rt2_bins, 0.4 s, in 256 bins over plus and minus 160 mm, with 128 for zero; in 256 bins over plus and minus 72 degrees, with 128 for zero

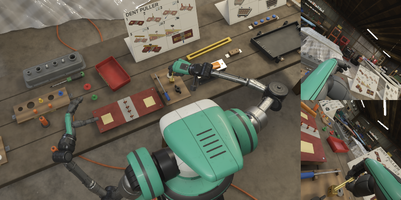R 510 -173 105, 35 10 -93, 67 66 33, 1, tips 15 39 124, 24 57 126, 6 53 125, -10 40 64, -21 39 58. L 381 308 332, 29 -94 -16, -95 -26 -19, 96, tips 15 9 124, 21 -102 125, 4 -103 125, -12 -104 122, -28 -102 104. Base. Camera -242 297 1519, 42 -18 -89, -41 -91 0

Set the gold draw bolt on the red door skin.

0 126 140 169 128 128 131 255 128 128 128 128 126 127 128 128 128 128 128 125 128 129 126 127 147 132 167 118 119 96 128 116 128 128 140 128 128 140 128 128 140 128 129 136 131 128 128 128
